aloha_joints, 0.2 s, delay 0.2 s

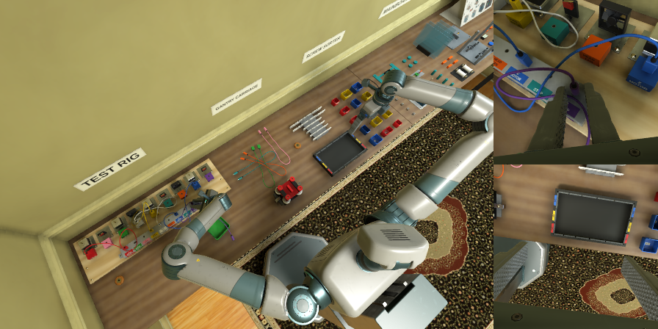R joints -5 124 16 113 124 -85 27, 438 -460 403, 0 0 -100, 0 -100 0, 128. L joints 93 40 -124 108 41 -79 125, 681 349 57, 52 43 -74, 64 -77 0, 24. Torso joints 694. Base. Camera 245 324 1353, 32 -24 -92, -59 -81 0
[1.617, 0.700, -2.168, 1.884, 0.710, -1.372, 2.183, 0.19, -0.089, 2.161, 0.272, 1.968, 2.173, -1.483, 0.477, 1.00, 0.694, 0.000, 0.000, 0.000]

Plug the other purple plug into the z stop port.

[1.679, 0.713, -2.134, 1.984, 0.772, -1.461, 2.175, 0.19, -0.089, 2.160, 0.271, 1.969, 2.172, -1.482, 0.477, 1.00, 0.694, 0.000, 0.000, 0.000]
